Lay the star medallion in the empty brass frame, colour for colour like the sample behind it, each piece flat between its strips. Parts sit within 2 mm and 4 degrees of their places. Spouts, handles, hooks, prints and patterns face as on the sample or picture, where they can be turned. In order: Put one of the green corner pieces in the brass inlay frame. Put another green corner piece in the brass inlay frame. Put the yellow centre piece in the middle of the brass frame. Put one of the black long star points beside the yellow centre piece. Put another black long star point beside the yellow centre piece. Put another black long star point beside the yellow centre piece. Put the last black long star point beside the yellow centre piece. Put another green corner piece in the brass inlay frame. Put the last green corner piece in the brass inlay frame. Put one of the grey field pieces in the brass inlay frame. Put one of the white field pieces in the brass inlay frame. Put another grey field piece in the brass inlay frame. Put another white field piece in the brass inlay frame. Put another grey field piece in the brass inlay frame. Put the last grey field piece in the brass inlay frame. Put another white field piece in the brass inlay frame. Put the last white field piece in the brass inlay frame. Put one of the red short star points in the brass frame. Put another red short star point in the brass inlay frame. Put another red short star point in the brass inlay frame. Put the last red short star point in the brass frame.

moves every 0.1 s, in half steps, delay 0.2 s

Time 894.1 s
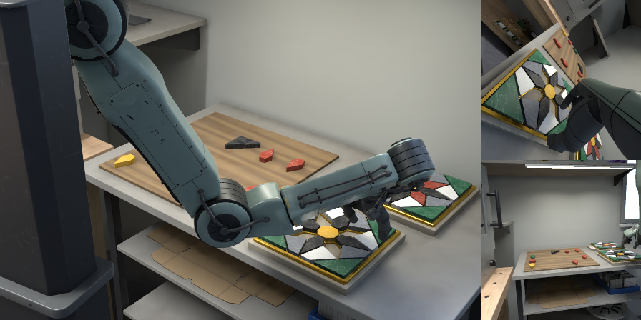C527 R567682532527594521438500578047t519511649i519603651m508552589r487549580e492648489

Rt500480498i500516498
Rt500487498i500511498
hold
hold
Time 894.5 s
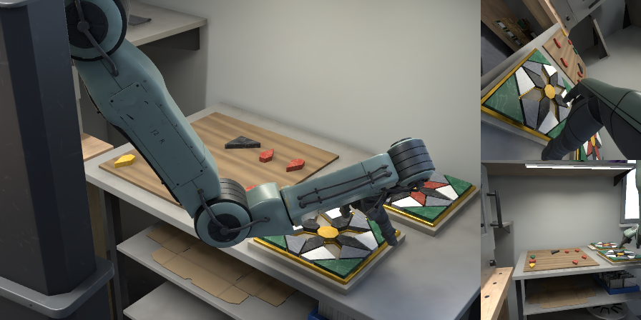C527 R567682532527594521438500578081t519487648i519623649m508552589r487549580e492648489

hold
hold
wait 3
R493500513t500506501i500493501
R486500530498500502500t500510501i500489501
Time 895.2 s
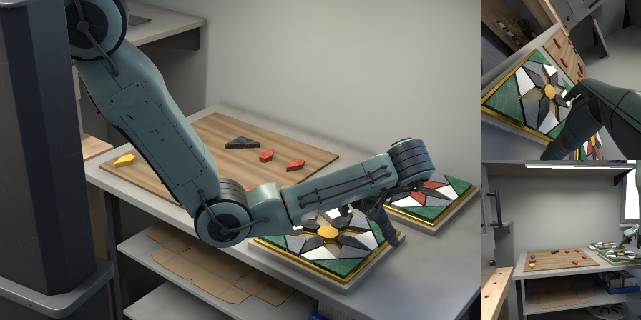C527 R567682532527594521438500578082t519487647i519625648m508552589r487549580e492648489

R476498552497502504500t500512501i500488501
R468498571497502506500t500511500i500489500
R459498586495500507500t500511500i500490500
R456498595495500507500t500511500i500489498
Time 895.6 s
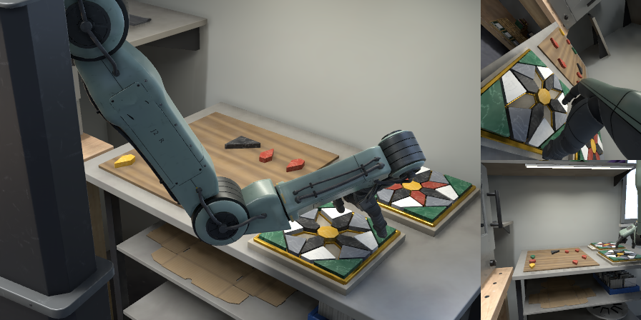C527 R562682542525595519439500579062t519500649i519611650m508552589r487549580e490649493

R455498597495502507500t500510497i500489492
R453498597497502507500t500510491i501490487
R453498597497502507500t502511484i503491484
R455498597497500507500t502509483i501497492
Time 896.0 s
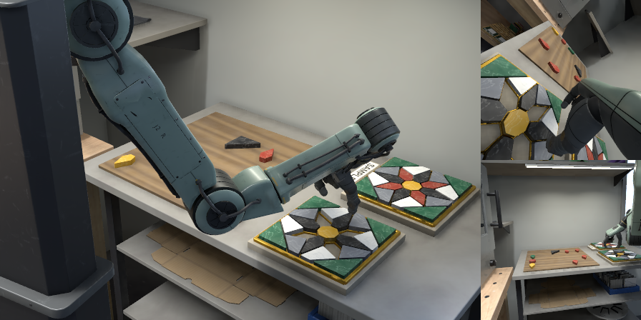C527 R552682563519597514439500579041t520514646i520595642m508552589r487549580e488648502

R455498597497500507500t501504490i501496494
R455500597497502507500t501504495i500498500
R455500597497502507500t500505498i499500504r500500499
R455498597497500507500t500500499i500500499r500499500
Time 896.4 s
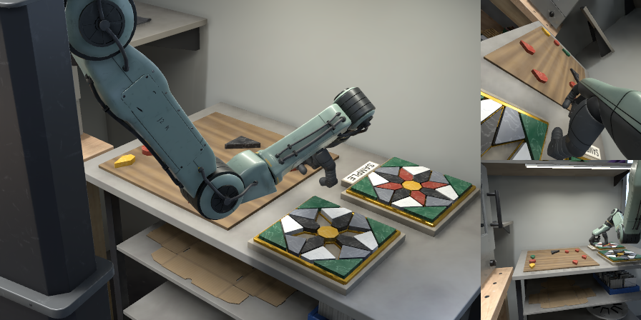C527 R542682585514599510440501580029t522522630i522589632m508552589r487549580e487646512

R455500597497500507500t499498502i500501499
R455504597497502507500t500499502i501498497m500500499r500500499
R455514597497502507500t501504500i501496498m500500496r500500497
R455520597497502507500t501506498i501494498r500500496
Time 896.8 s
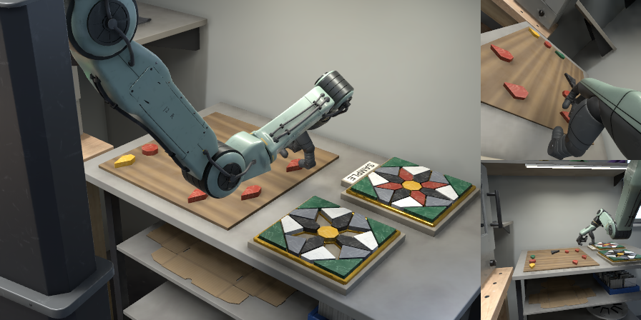C527 R531683606508600505441501580029t521523630i522590632m508552589r487548579e487641524

R458526592497502507500t501506497i501494497m500500496r500500496
R462528582497502506500t500498499i500502500m500500504r500500503
R469526567499502506500
R478522553499500504500i499504501
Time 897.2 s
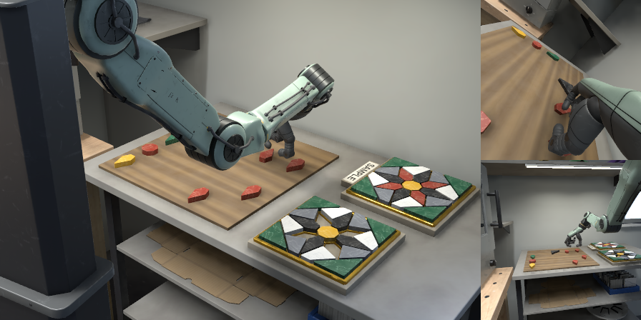C527 R521688626502600501442501581020t522529628i523584629m508552585r487548576e488633538

R488518532
R495512517502500500500
R499506508
hold
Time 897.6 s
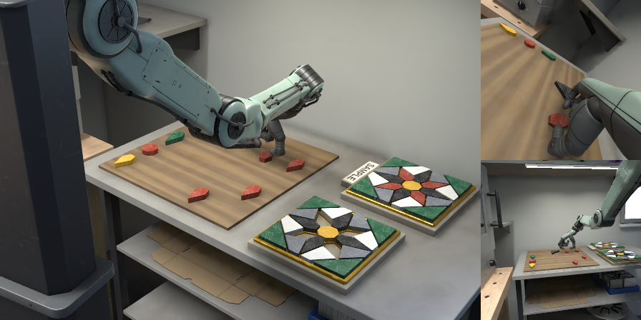C527 R517692635500600500442500581026t522525628i522588630m508552590r487548580e489627544

R500500500
hold
hold
hold
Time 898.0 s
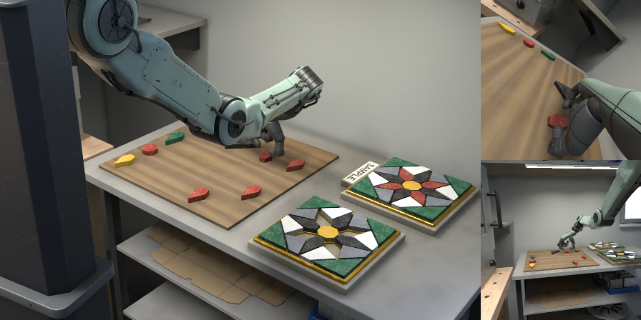C527 R517693635500600500442500581026t522525628i522588630m508552590r487548580e489627544

R500510498t500503500i500497500
R500518498500502500500t500505500i500495500
R500518498
R500514498t500503500i500495500
R500508500t500502500i500495500
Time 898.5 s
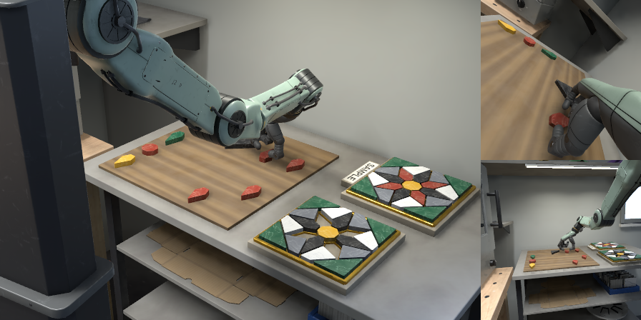C527 R517695635500600500442500582020t522529629i523583630m508552590r487548580e489627544

Rt500502500i500495500
Rt500502500i500495500
Rt500503500i500495500
Rt500501499i500498499m500500499
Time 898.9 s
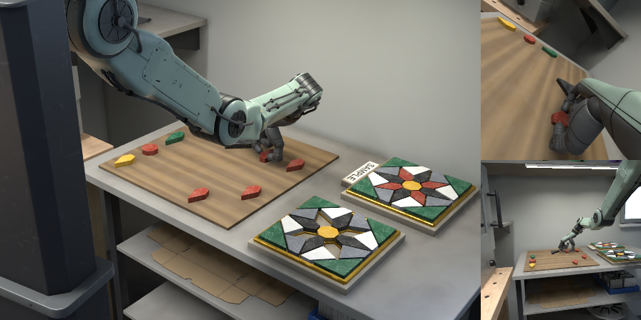C527 R517696635500600500442500582015t522531629i523578631m508552590r487548580e489627544

Rt501503499i501497498m500500497r500500497
Rt501503498m500499496r500500496
Rt501506498i501494498m500500496
Ri501492497m500500496r500500496
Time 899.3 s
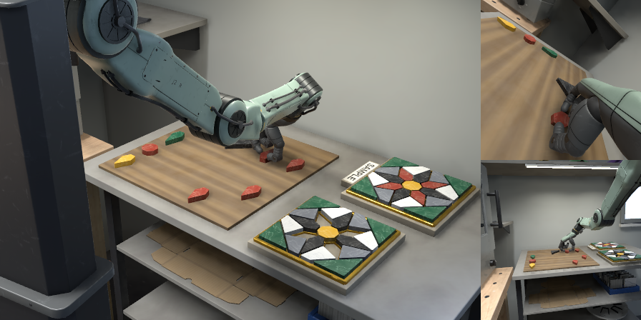C527 R517696635500600500442500582014t523532629i523579631m508552587r487548577e489627544

Rt500506498m500500496
R500498500i501491497m500500496r500500497
R500486500t500507497m500500496r500501497
R500472500t500508497i502490496r500501497
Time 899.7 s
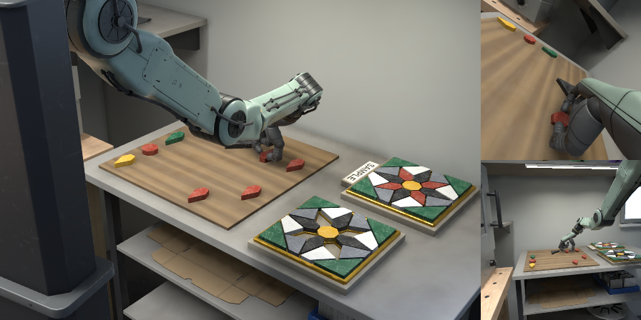C527 R517696635500600500442500582014t523532629i523578631m508552582r487548573e489627544

R503456494t500509496m500501497r500501497
R507448485500504502500
R515452466500510502500m500501497r500501498
R524462448498514500500
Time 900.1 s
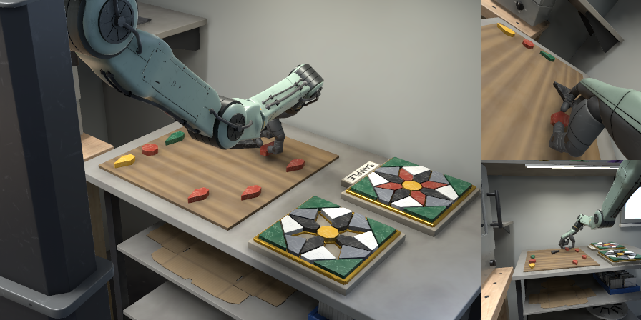C527 R518688633500600500443500582014t522532629i524578631m508553578r487549570e488629542

R532476427498520500500
R538486416500524500500i501489495m500501499r500502499
R542496408500526502500
R542500408498526502500
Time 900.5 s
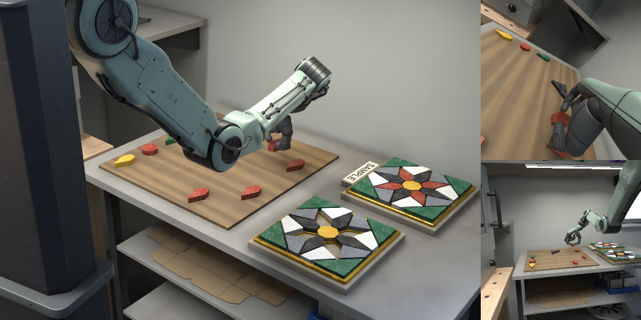C527 R525681619500600501456500590015t522532629i523578631m508554576r487551568e486638530

R542502408498526500500
R542502408498526500500
R542502408498526500500
R542500408500526500500
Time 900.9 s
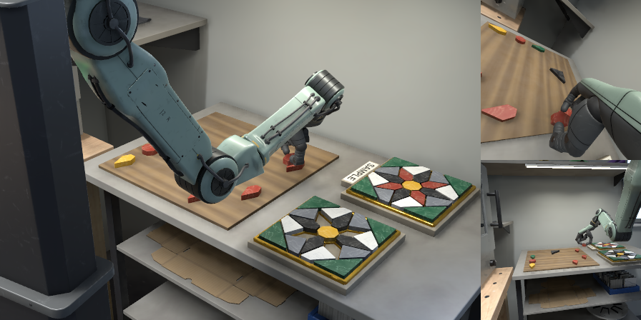C527 R534681598500600501475500597015t522532629i523578631m508554576r487552568e483646516

R542500408500526502500
R542502408498526502500
R541504410498526500500
R541506410498526500500
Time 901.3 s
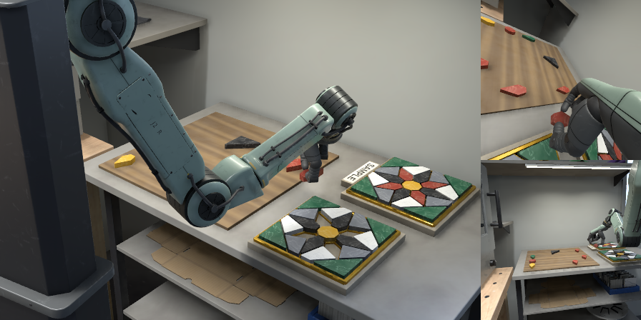C527 R543681578499600501495499600015t522532629i523578631m508554576r487552568e480651505

R542510408498526500500
R541516410498524500500
R538520416498524500500
R535520423498522500500
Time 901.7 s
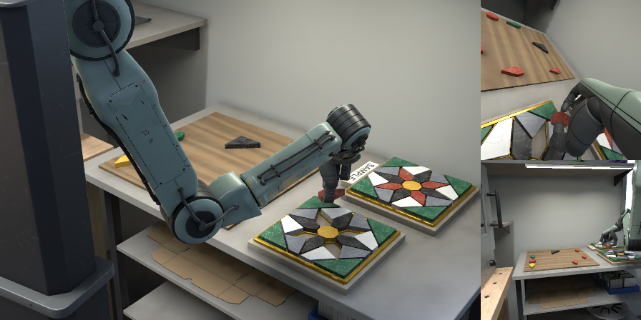C527 R552683558500600501515499599015t522532629i523578631m508554576r487552568e477653497

R528520436498518500500
R521518451498514500500
R514512468498510498500
R507508483
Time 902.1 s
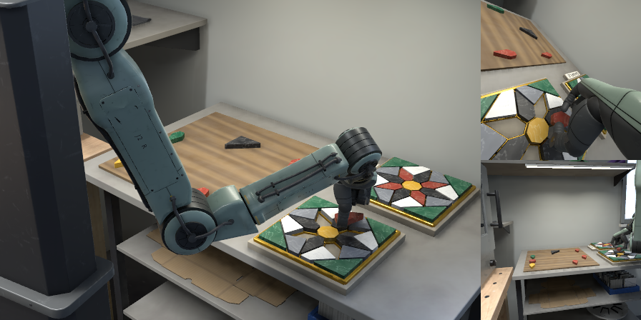C527 R559688543499600501530500596015t522532629i523578631m508554576r487552568e476655492

R503504493498502500500
hold
hold
hold
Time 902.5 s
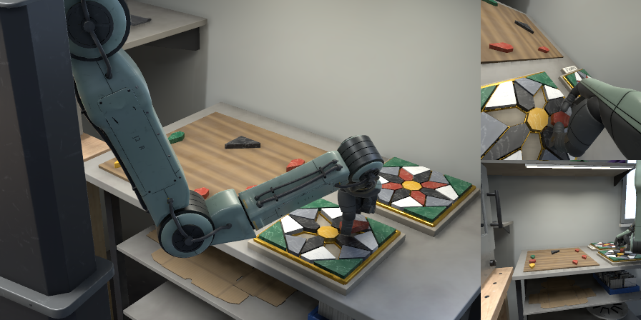C527 R560689541500600500531500595015t522532629i523578631m508554576r487552568e475655491

hold
R500504502
R500510502
R500516502
R500516500
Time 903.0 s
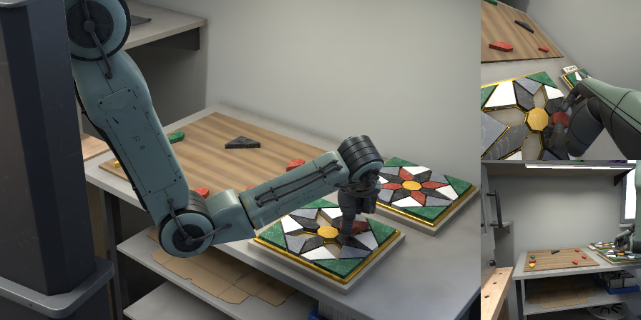C527 R560690541500600500531500595015t522532629i523578631m508554576r487552568e475655491

R500512500
R500508500
hold
hold
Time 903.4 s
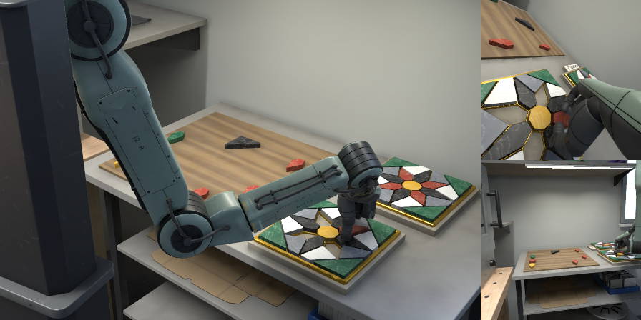C527 R560693541500600500531500595015t522532629i523578631m508554576r487552568e475655491

Rt500507497i502492497
Rt500502499i501497499
Rt500499500i500501500
hold
Rt500498500
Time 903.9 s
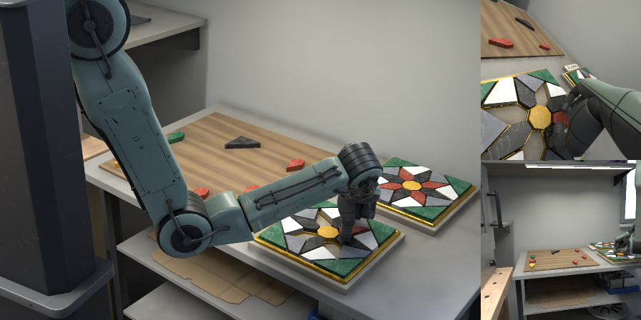C527 R560693541500600500531500595015t522532630i524578631m508554576r487552568e474655491

Rt500498500i499502500
Rt500497500i499504500
Rt500494500i499510500m500499504r500498503
Ri499511500m500498508r500499506
Rt500497499i499510499m500498509r500499506
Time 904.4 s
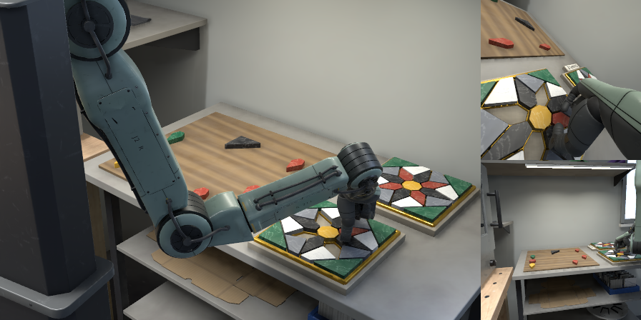C527 R560693541500600500531500595021t522528629i523582631m508554576r487552568e474655491

Rm500499508r500499507
Rm500500506r500498505
Ri500497500r500498505
hold
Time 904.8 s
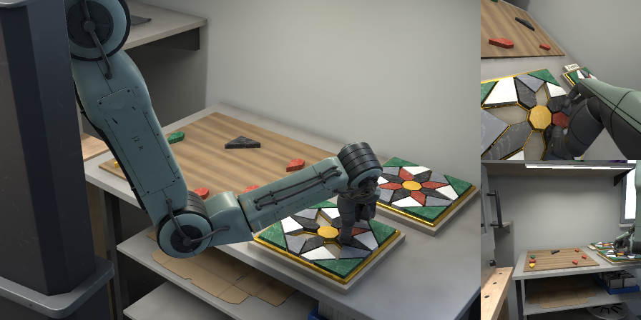C527 R560693541500600500531500595028t522525629i522592630m508552586r487550576e474655491

R500496500i500496500
R500488500m500500501
R500478500
R495470503500498500500
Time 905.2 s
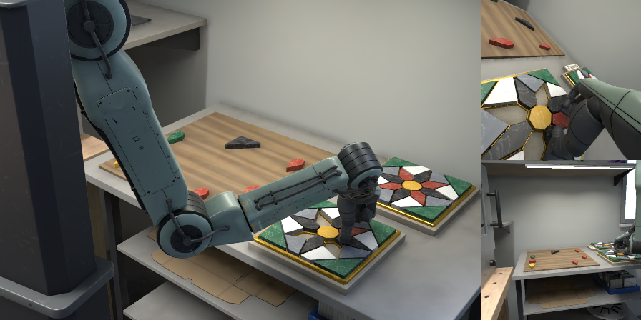C527 R560692541500600500531500595026t522525628i522588630m508552589r487548580e475655491

R488464510500496500500
R473464525500490500500
R456470539500482500500
R439482554500476502500
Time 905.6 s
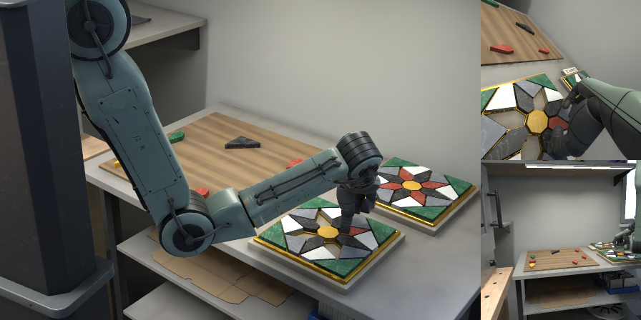C527 R558685543500600500529500596026t522525628i522588630m508552590r487548580e475655492

R429492564500472502500
R424498567502470500500
R424500567502470500500
R424502567502470502500
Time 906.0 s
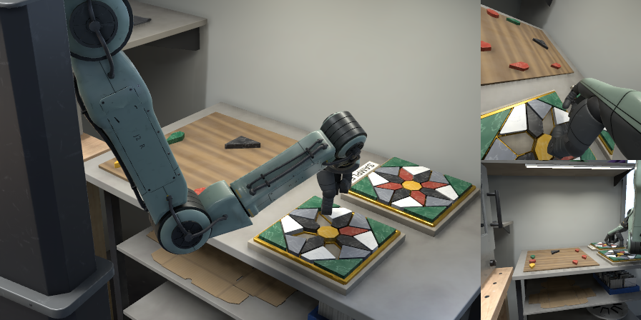C527 R542682557501600500507500600026t522525628i522588630m508552590r487548580e471656495

R424506567500470502500
R425516565500470500500
R424522567502470502500
R429528564502472502500
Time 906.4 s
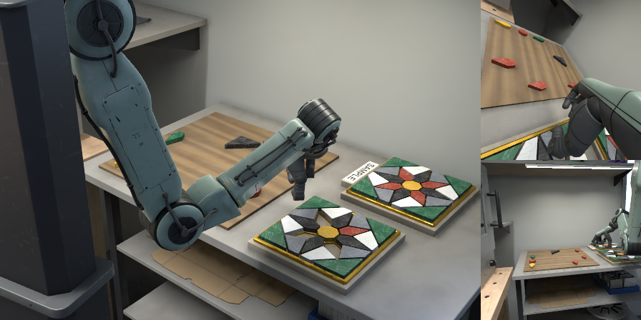C527 R525683572501600499484501599026t522525628i522588630m508552590r487548580e468656499

R436530557502474500500
R447528545502478500500
R459524535502484502500
R475518524502490502500
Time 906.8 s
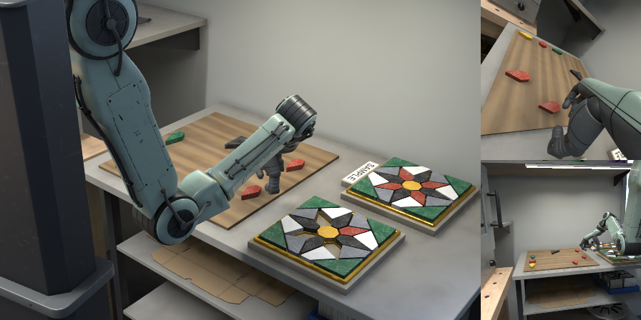C527 R512689583501600499467501594026t522525628i522588630m508552590r487548580e465656503

R487512514502494500500
R495506507
R498502502
hold
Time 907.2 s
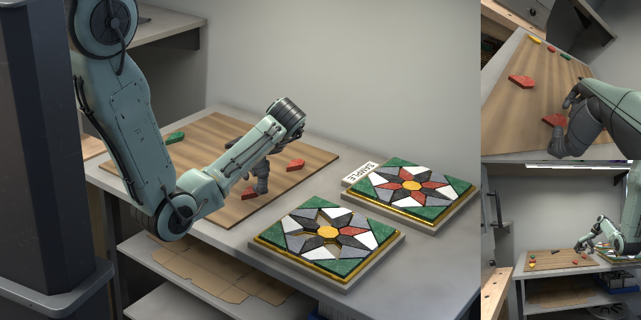C527 R507692588500600500460500592026t522525628i522588630m508552590r487548580e465656504

hold
hold
R500510498t500503500i500497500
R498518498t500505500i500496500
R498518498i500496500
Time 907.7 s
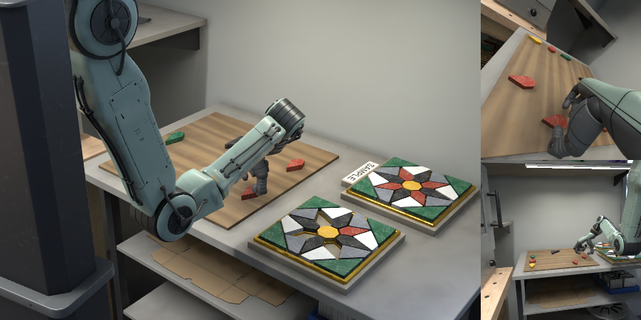C527 R507693588500600500460500592026t522525628i522588630m508552590r487548580e464656504

R500514500t500503500i501496500
R500508500t500502500i501496500
Rt500502500i501496501
R500500500t500502500i500496501
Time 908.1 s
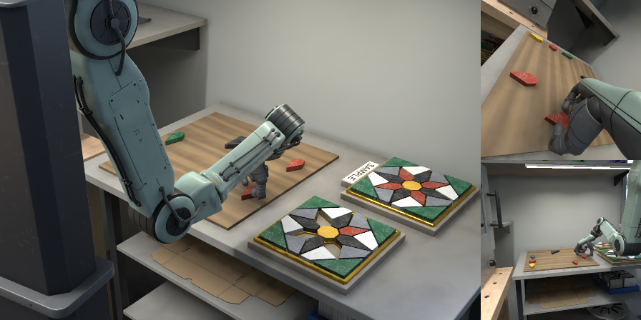C527 R507696588500600500460500592018t522530629i523582630m508552590r487548580e464656503

Rt500503500i500496500
Rt500503500i500498500
Rt500500499i500498499
Rt500503499i501495498m500500497r500500498
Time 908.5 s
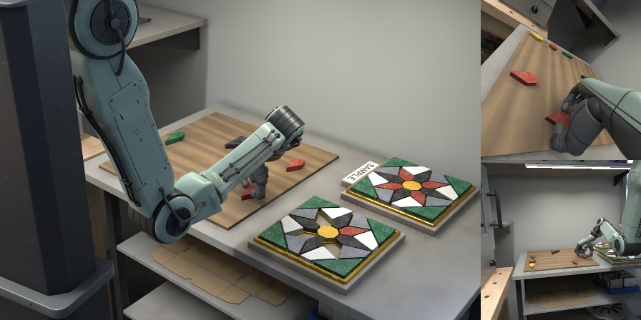C527 R507696588500600500460500592014t522532629i523579631m508552590r487548580e464656503

Rt500506497i501492496m500499496r500500496
Rt501508497i502491496
Rt501509497i502490496m500500496r500500496
R500498500m500500496r500500497
R500486500m500500496r500500497
